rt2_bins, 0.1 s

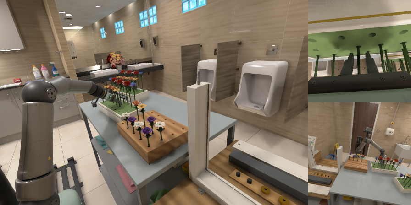R 533 422 227, 74 4 -67, -6 100 0, 28. Base. Camera 195 -524 566, 52 78 -35, 81 -58 -10

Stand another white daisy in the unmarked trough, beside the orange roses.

0 125 128 131 128 128 128 191 128 128 128
